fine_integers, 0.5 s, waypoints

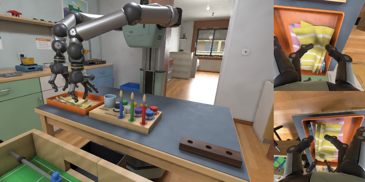R 646 -159 84, 12 2 -99, -98 -16 -13, 29, tips 0 -25 144, 23 100 132, 0 21 146, -23 98 133. L 629 7 61, 0 0 -100, 99 17 0, 32, tips 0 26 145, 23 -103 129, 0 -24 147, -23 -101 131. Base. Camera 1026 658 318, -77 -56 -29, -59 80 2
64645,-15869,8425,-23128,19750,-1194,2876,0,-2497,14449,2303,9992,13161,0,2149,14596,-2303,9784,13334,62917,702,6132,-20237,-23996,-12,3212,0,2571,14494,2303,-10277,12893,0,-2411,14672,-2303,-10096,13071,0,0,0

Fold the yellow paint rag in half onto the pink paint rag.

63211,-15457,6016,-23036,19660,-1408,2846,0,-2414,14515,2303,10239,12889,0,2187,14636,-2303,10291,12867,62183,2617,5637,-20180,-23933,200,3210,0,2588,14488,2303,-10306,12865,0,-2424,14666,-2303,-10312,12937,-5,20,1
